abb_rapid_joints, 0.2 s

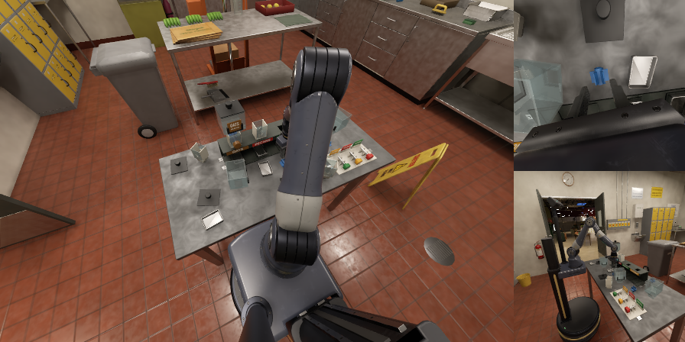R joints 30 43 91 -2 47 -36, 443 -224 98, -3 -1 -100, -13 99 -1, 40. Torso joints 558. Base. Head -24 56. Camera 6 124 751, 51 -22 -83, -40 -92 0
MoveAbsJ [29.7,43.4,90.9,-1.7,46.7,-36.1], vmax, fine, tool0;
g_MoveTo 40.3;
Set_torso [557.8];
Set_base [0.0,0.0,0.0];
Set_head [-23.5,56.2];

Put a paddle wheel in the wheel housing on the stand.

MoveAbsJ [30.5,44.0,92.0,0.0,43.6,-31.7], vmax, fine, tool0;
Set_base [-0.1,0.0,0.0];
